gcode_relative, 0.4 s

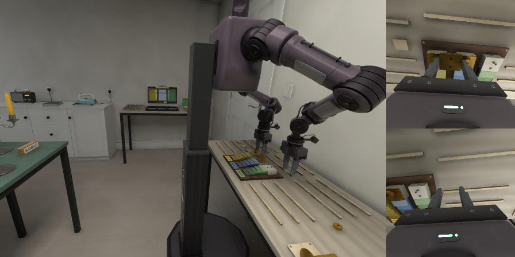R 298 -185 91, 0 0 -100, 0 -100 0, 42. L 289 53 76, 0 0 -100, 0 -100 0, 55. Base. Camera -266 -824 478, 16 95 -28, 99 -15 4

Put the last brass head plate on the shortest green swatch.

T1 G91 G1 X6.2 Y-97.3 Z-0.1 A0.1 B0.0 C0.0 S41.9
T2 G91 G1 X-9.0 Y-92.4 Z-1.5 A0.1 B0.0 C0.0 S43.9
